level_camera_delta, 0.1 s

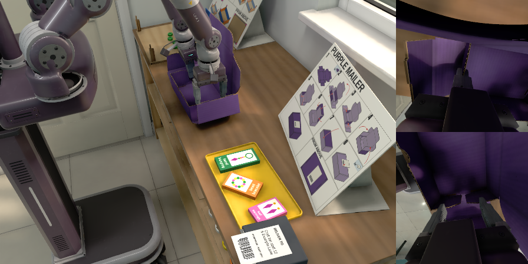R -6 711 1002, -1 100 0, 95 1 33, 80. L -74 746 1226, 10 99 3, 31 0 -95, 3. Base. Camera 793, -4 65 76, 100 7 0

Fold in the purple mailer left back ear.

R499511499500500498501 L499505498499500502510 B500500500
